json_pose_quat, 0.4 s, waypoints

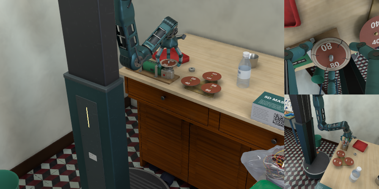R 431 -7 103, 0 0 -100, -81 -58 0, 96, tips 0 -58 153, 47 27 152, -49 28 153. Base. Camera -1111 -1014 1014, 68 52 -51, 59 -80 -3
{"arm": {"position": [0.431, -0.007, 0.103], "rotation": [0.001, 0.890, -0.456, 0.003], "gripper": 0.096, "thumb": [0.000, -0.058, 0.153], "index": [0.047, 0.027, 0.152], "middle": [-0.049, 0.028, 0.153]}, "base": [0.000, 0.000, 0.000]}

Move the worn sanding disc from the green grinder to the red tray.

{"arm": {"gripper": 0.078, "thumb": [0.000, -0.056, 0.153], "index": [0.042, 0.024, 0.152], "middle": [-0.045, 0.026, 0.153]}}
